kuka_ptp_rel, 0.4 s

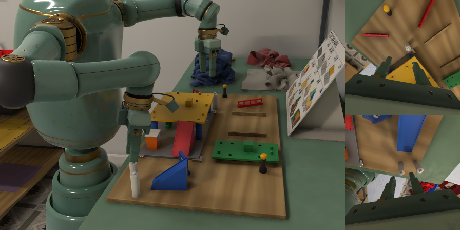R joints 94 84 -97 140 -131 112 -4, 286 -344 902, -17 -8 -98, 41 -91 1, 37. L joints 101 46 -89 117 127 -110 -41, 441 183 960, 0 -1 -100, 54 -84 1, 58. Torso joints 279. Base. Camera 523 -1142 1338, -15 91 -38, 99 15 -4

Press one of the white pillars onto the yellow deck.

L: PTP_REL {A1 -2.45, A2 6.39, A3 1.02, A4 -4.53, A5 -1.89, A6 0.15, A7 -6.21}
